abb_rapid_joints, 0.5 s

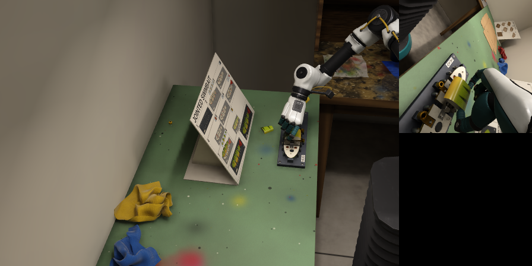R joints -37 114 104 -8 33 42, 447 -306 51, 35 3 -94, -2 100 2, 29, tips 17 17 111, 16 76 111, 6 46 62, -10 43 56, -22 42 51. Torso joints 270. Base. Camera 412 1144 1226, 19 -76 -63, -98 -20 -5
MoveAbsJ [-36.9,114.3,103.6,-8.3,32.6,41.8], vmax, fine, tool0;
g_MoveTo 29.2;
Set_thumb [16.5,16.8,111.4];
Set_index [16.3,76.4,111.3];
Set_middle [6.4,45.6,62.4];
Set_ring [-10.3,42.5,56.1];
Set_little [-21.9,41.8,50.9];
Set_torso [269.7];
Set_base [0.0,0.0,0.0];

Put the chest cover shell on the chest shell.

MoveAbsJ [-38.3,115.2,103.7,-6.4,31.4,39.6], vmax, fine, tool0;
g_MoveTo 13.7;
Set_thumb [16.5,26.1,109.6];
Set_index [16.8,67.4,109.5];
Set_middle [6.4,45.6,62.3];
Set_ring [-10.4,42.8,56.0];
Set_little [-21.3,41.2,51.5];
